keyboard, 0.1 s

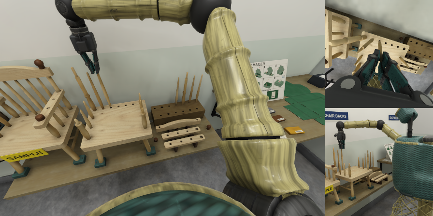R -328 268 572, 0 100 0, 97 0 25, 9. Base. Head -24 43. Camera 779, 0 68 73, 100 0 0

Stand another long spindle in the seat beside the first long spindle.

> a1 f5 w1 x9
